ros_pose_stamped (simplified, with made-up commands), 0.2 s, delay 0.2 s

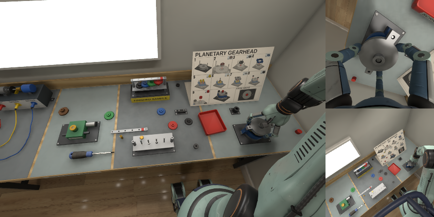R 284 -290 89, 1 1 -100, 100 0 1, 83, tips 0 -53 146, 43 23 146, -41 22 146. Base. Head -6 58. Camera 42 203 700, 53 -5 -85, -10 -99 0
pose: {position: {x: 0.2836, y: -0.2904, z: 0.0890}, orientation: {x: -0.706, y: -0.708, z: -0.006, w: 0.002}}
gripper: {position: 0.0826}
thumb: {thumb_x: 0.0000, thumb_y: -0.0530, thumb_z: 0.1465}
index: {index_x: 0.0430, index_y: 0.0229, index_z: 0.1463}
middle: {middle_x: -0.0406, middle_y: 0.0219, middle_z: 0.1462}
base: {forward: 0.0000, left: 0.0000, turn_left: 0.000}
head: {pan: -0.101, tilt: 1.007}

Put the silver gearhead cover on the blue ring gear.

pose: {position: {x: 0.2831, y: -0.2902, z: 0.0801}, orientation: {x: -0.707, y: -0.707, z: -0.006, w: 0.002}}
gripper: {position: 0.0678}
thumb: {thumb_x: 0.0010, thumb_y: -0.0292, thumb_z: 0.1426}
index: {index_x: 0.0168, index_y: 0.0047, index_z: 0.1393}
middle: {middle_x: -0.0195, middle_y: 0.0066, middle_z: 0.1411}
base: {forward: -0.0001, left: -0.0002, turn_left: 0.000}
